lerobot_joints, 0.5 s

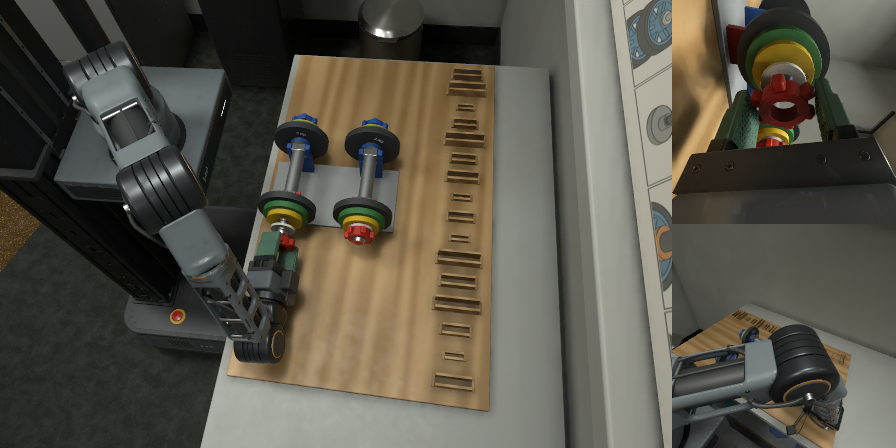R joints 52 71 87 41 107 -96, 351 -181 95, 2 100 0, -34 1 94, 57. Torso joints 541. Base. Camera 575 -585 1006, -12 45 -89, 99 12 -7
{"j1.pos": 52.1, "j2.pos": 71.0, "j3.pos": 86.8, "j4.pos": 41.3, "j5.pos": 107.0, "j6.pos": -95.8, "grip.pos": 61, "t1.pos": 541.3, "forward.pos": 0.0, "left.pos": 0.0, "turn_left.pos": 0.0}

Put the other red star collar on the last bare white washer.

{"j1.pos": 51.8, "j2.pos": 70.7, "j3.pos": 88.1, "j4.pos": 41.7, "j5.pos": 106.5, "j6.pos": -95.7, "grip.pos": 50, "t1.pos": 541.3, "forward.pos": 0.0, "left.pos": 0.0, "turn_left.pos": 0.0}
